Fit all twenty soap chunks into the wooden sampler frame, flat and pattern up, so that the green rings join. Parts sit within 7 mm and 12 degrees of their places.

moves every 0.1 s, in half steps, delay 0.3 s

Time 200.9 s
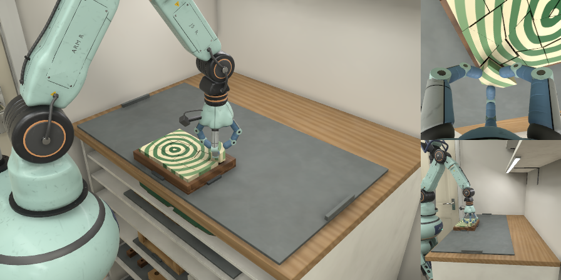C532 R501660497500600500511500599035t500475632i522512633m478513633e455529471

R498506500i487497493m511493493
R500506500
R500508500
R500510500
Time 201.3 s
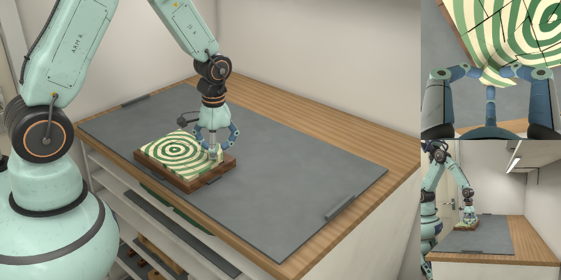C532 R499661497500600500511500599035t500475632i522512633m478513633e454529471

R500510500
R500510500
R502510500
R502510500
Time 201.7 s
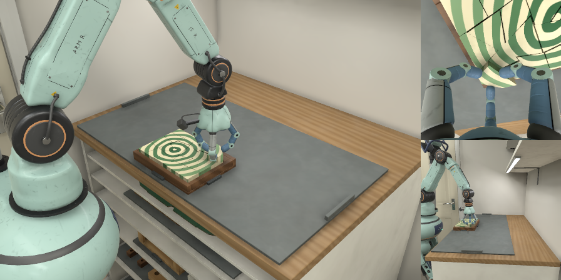C532 R499663497500600500511500599035t500475632i522512633m477513633e455530471

R502508500
hold
hold
Ri488496494m513494493
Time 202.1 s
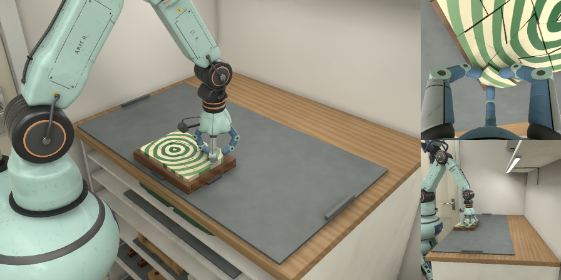C532 R499665497500600500511500599035t500475632i522512632m477513633e457531472

hold
Rt500503499i493498497m507497497
Rt500501500i499500500m501500500
R500496500t500498500i502501500m498501500
R500490500t500495500i504502500m496502500
R500480500i504503500m495502500
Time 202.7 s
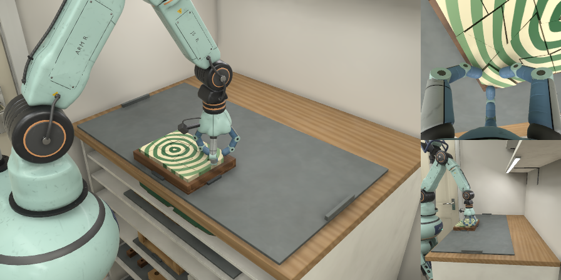C532 R500666497500600500511500599035t500475632i522512633m477513633e457531473

R500468500t500496500i504502500m497502500
R498460498
R492458494i501501500
R485442489
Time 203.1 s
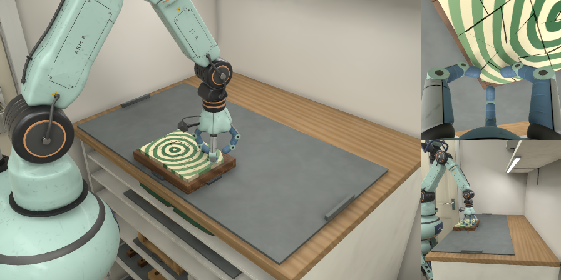C532 R500663497500600500511500599042t500471632i524514633m474514633e456530472

R477412485
R469388478
R467380476498500500500
R471394478
